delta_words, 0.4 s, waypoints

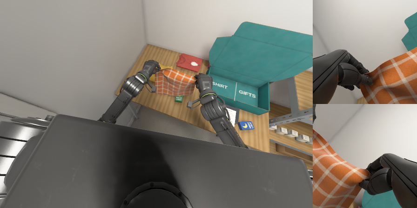R 203 441 329, 0 74 67, 0 -67 74, 0, tips 13 39 102, 17 48 105, 3 45 104, -11 42 102, -24 43 91. L 12 442 408, 45 72 54, -22 67 -71, 0, tips 13 -34 106, 18 -41 105, 7 -40 107, -10 -38 102, -23 -40 92. Base. Camera 1538, 0 91 41, 100 0 0

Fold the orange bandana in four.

R right 0t502513494i499488495m500496498l500500500 L right 0 tipaway 0t503473489i499513494m498508496r500500500l500500500 B500500500
